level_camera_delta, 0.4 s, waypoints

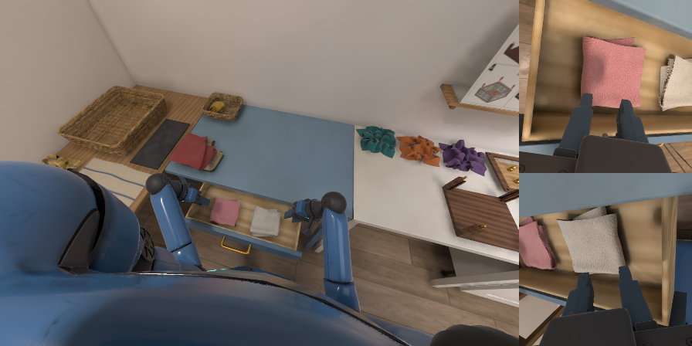R 128 736 276, -47 87 13, 84 48 -23, 30. L -239 733 341, 41 90 14, 90 -37 -24, 30. Base. Camera 1539, 0 83 56, 100 0 0

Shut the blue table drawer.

R500430500500500500500 L500431501 B500500500
